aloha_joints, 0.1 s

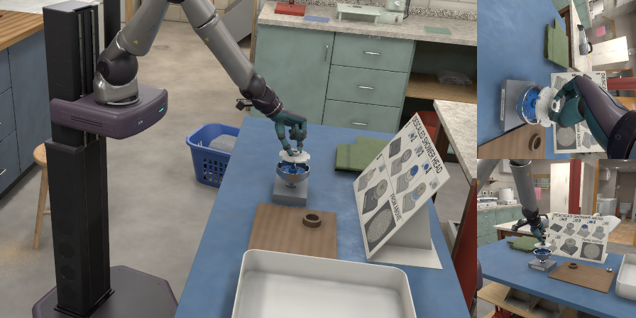R joints 15 40 33 111 10 -8 -82, 579 137 981, 44 -23 -87, 43 90 -2, 12, tips 14 28 124, 15 65 125, 7 45 63, -10 43 56, -22 42 51. Torso joints 763. Base. Camera 984 -1379 1701, -32 84 -44, 92 39 7
[0.264, 0.703, 0.567, 1.934, 0.170, -0.144, -1.430, 0.12, 0.014, 0.028, 0.124, 0.015, 0.065, 0.125, 0.007, 0.045, 0.063, -0.010, 0.043, 0.056, -0.022, 0.042, 0.051, 0.763, 0.000, 0.000, 0.000]

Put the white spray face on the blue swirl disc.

[0.264, 0.757, 0.567, 1.933, 0.156, -0.191, -1.444, 0.00, 0.015, 0.037, 0.122, 0.016, 0.057, 0.123, 0.007, 0.045, 0.063, -0.011, 0.043, 0.055, -0.021, 0.041, 0.051, 0.763, 0.000, 0.000, 0.000]
